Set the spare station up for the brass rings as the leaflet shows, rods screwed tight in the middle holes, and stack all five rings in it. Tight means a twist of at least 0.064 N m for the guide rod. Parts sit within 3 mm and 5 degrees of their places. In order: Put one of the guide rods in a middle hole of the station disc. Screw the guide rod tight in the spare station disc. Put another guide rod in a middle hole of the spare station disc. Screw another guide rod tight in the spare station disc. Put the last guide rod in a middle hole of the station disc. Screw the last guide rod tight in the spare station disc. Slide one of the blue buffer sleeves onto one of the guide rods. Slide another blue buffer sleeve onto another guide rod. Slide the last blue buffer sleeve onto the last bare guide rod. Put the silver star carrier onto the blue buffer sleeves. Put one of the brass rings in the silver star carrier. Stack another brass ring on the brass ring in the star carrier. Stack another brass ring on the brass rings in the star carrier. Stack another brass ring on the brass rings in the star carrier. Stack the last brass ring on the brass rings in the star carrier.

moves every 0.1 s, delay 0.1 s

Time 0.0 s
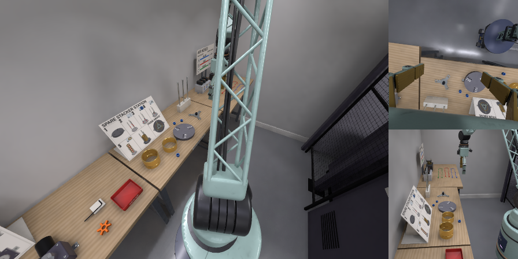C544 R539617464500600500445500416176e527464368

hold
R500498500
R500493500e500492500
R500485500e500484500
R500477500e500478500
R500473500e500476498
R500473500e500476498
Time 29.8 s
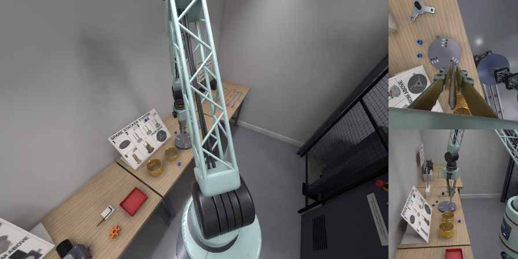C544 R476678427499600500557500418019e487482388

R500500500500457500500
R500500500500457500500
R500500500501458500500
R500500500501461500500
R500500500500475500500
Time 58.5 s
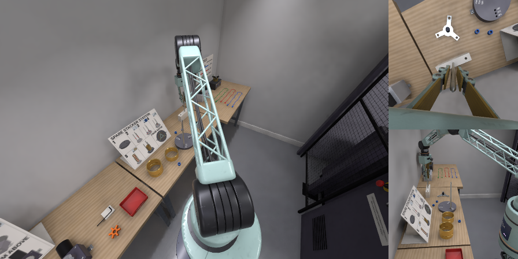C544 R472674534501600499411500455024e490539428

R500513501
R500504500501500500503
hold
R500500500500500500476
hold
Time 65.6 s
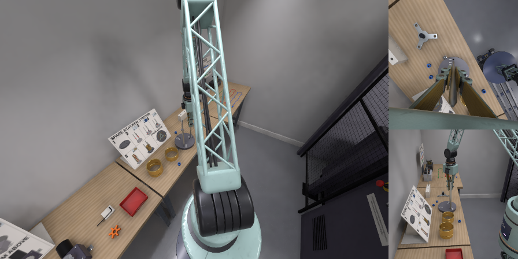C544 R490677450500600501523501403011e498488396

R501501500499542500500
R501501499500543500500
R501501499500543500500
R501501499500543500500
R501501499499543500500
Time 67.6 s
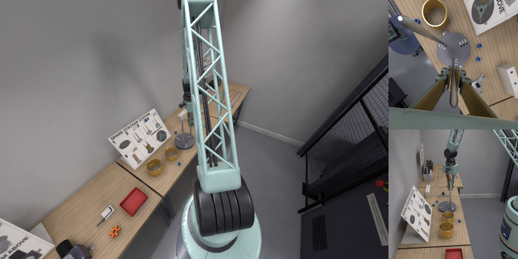C544 R491677450500600501463499593011e498488396

R500500498499542500500
R500500498499542500500
R499501498500542500500
R499501498500543501500
R499501498500543501500
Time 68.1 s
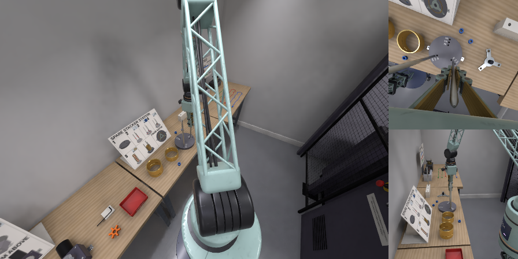C544 R491677450500600501544499590011e498488396

R500500498499543501500
R499500499499542500500
R499500499499536500500
R499500499500520500500
hold
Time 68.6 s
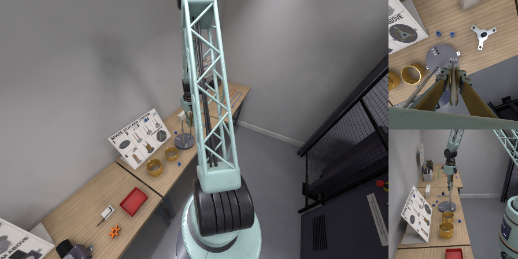C544 R491677450500600500592500540011e498488396

hold
R500499500500500500500
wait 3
R500499500500500500514
R500500500500500500508
hold
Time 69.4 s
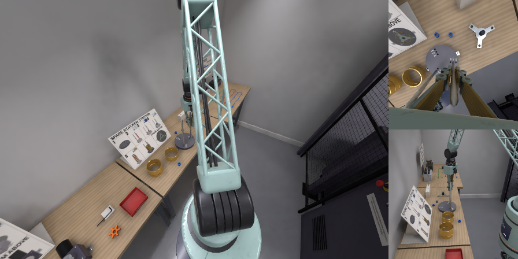C544 R491677450500600501593500538016e498488396

hold
hold
R500500500500490500500
R500501500500476500500
R500501499500466500500
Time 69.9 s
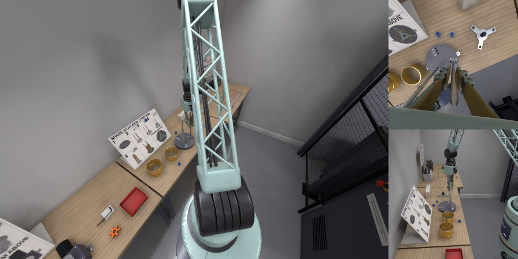C544 R491677450500600501589500546019e498488396

R500501499500462500500
R500500500500460500500
R500500501500458500500
R500500501500457500500
R500500500500457499500
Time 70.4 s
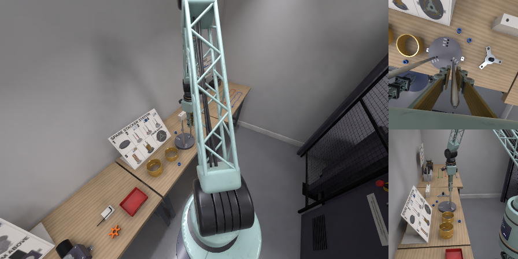C544 R491678450500600501537499593019e498488396

R500500500500457499500
R500500500500458500500
R500500501500458500500
R500500501500458500500
R499500500500457500500
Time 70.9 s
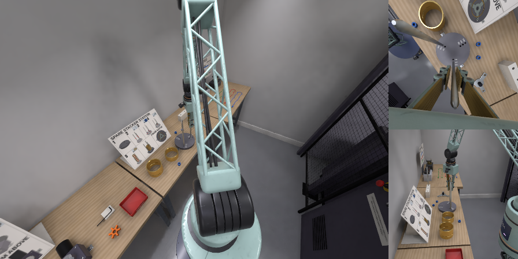C544 R490678450500600501462499593019e498488396

R500500500500457500500
R501500500500457499500
R500500500500458499500
R500500500500458500500
R500500500500457500500
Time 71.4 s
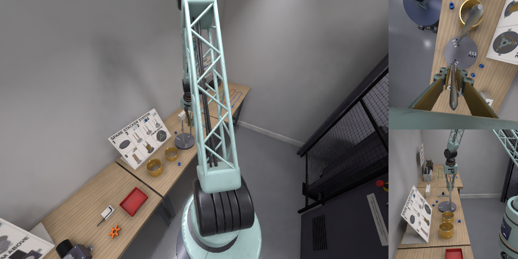C544 R490678450500600501408500540019e498488396

R500500500500457500500
R500500500500458500500
R500500500500458500500
R500500500500457499500
R500500500500457499500
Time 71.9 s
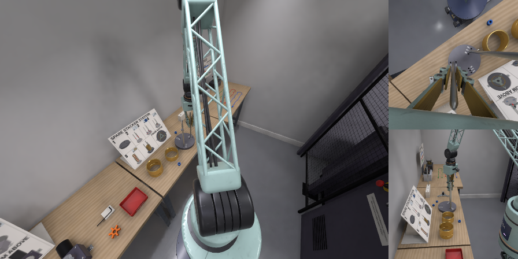C544 R490678450499600501406500465019e498488396

R500500500500458500500
R501500500500458500500
R500500500500457500500
R499500500500457500500
R500500500500458500500
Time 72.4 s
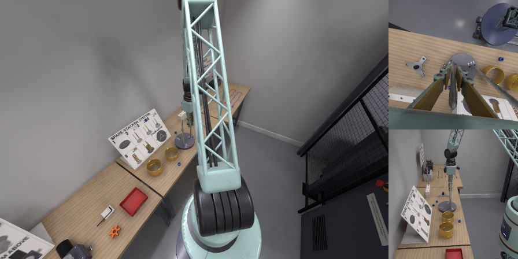C544 R491678450500600500457500410019e498488396

R500500500500458500500
R500500500500458500500
R500500500500458500500
R500500500500457499500
R500500500500457500500
